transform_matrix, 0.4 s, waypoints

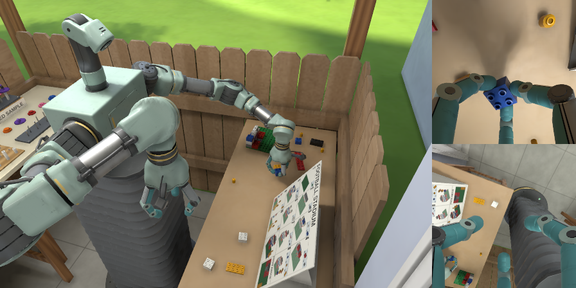R 383 -270 481, -1 0 -100, -98 17 1, 60, tips 0 -38 146, 33 19 147, -33 19 146. L 566 324 58, 0 0 -100, 43 -90 0, 25, tips 0 16 143, 21 -8 145, -21 -8 145. Base. Camera 633 -645 1014, -27 72 -64, 95 31 -5
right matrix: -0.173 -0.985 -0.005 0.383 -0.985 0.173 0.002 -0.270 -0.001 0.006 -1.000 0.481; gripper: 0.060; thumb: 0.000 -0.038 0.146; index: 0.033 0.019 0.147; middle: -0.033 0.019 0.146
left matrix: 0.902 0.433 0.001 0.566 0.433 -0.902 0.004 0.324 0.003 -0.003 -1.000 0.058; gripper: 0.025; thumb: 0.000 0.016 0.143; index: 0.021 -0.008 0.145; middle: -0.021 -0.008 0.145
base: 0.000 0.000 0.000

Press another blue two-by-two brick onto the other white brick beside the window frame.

right matrix: -0.173 -0.985 -0.005 0.383 -0.985 0.173 0.003 -0.270 -0.002 0.005 -1.000 0.481; thumb: 0.000 -0.037 0.146; index: 0.034 0.018 0.147
left matrix: 0.487 0.874 -0.006 0.533 0.874 -0.487 -0.006 0.386 -0.008 -0.002 -1.000 0.107; gripper: 0.010; thumb: 0.000 0.010 0.140; index: 0.002 -0.002 0.136; middle: -0.003 -0.002 0.136
